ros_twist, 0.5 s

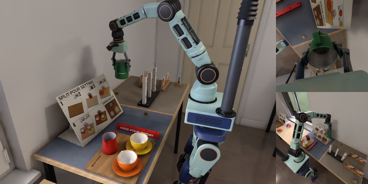R 558 -132 315, -2 -17 -99, 99 -13 0, 87. Base. Camera 52 1048 734, 29 -86 -42, -95 -32 1

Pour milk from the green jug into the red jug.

twist: {linear: {x: -0.006, y: 0.193, z: -0.009}, angular: {x: 0.00, y: -0.01, z: -0.25}}
gripper: {position: 0.070}
cmd_vel: {linear: {x: 0.000, y: 0.000}, angular: {z: 0.000}}
